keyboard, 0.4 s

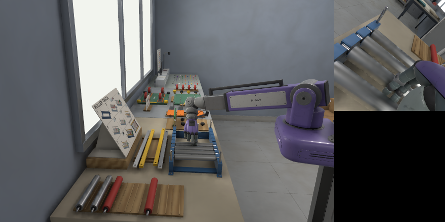R 153 574 1255, 1 100 0, -10 0 -100, 36, tips 15 21 122, 24 74 123, 6 69 121, -8 29 72, -18 31 64. Base. Camera 633, 0 29 96, 100 -1 0

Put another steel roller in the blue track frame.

> a12 r50 s13 e3 j1 z6 index -1 -2 0 middle 0 3 0 ring -1 1 3 little 0 0 1
